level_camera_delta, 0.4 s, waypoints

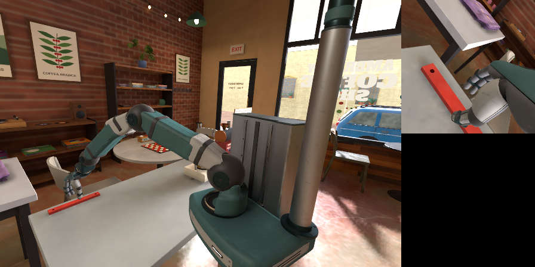R -584 504 767, 0 100 1, -92 0 39, 49, tips 15 15 124, 21 79 126, 4 79 125. Base. Camera 550, 1 22 97, 100 -4 0

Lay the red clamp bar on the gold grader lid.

R501531501500500500499t500500500i500500500m500500500 B500500500
